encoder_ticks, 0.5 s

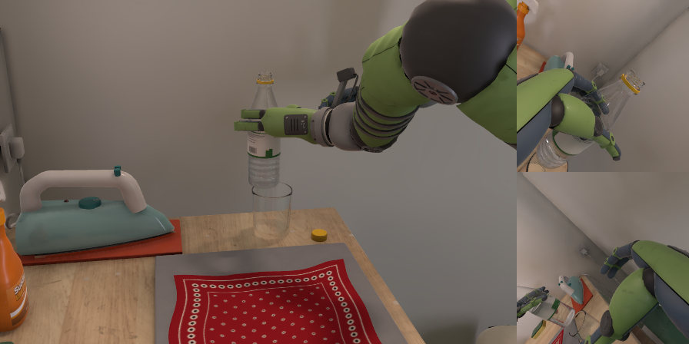R joints 7 37 -3 105 -75 -47 108, 715 -119 196, 10 96 -26, 99 -10 0, 105, tips 15 -19 143, 23 101 143, 6 101 144. L joints 27 44 47 116 20 -58 21, 767 102 234, 75 -61 -26, -64 -77 0, 53, tips 15 -7 148, 22 -73 143, 6 -77 144. Torso joints 493. Camera 187 957 543, 53 -76 -38, -81 -58 1
2133,2465,2018,3243,1195,1511,3274,105,15,-19,143,23,101,143,6,101,144,2352,2549,2579,3372,2279,1387,2286,53,15,-7,148,22,-73,143,6,-77,144,493

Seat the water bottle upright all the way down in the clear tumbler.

2133,2465,2018,3244,1195,1511,3274,106,15,-20,142,23,101,143,6,101,144,2329,2560,2582,3375,2288,1374,2278,39,16,-25,148,21,-55,139,5,-69,142,493
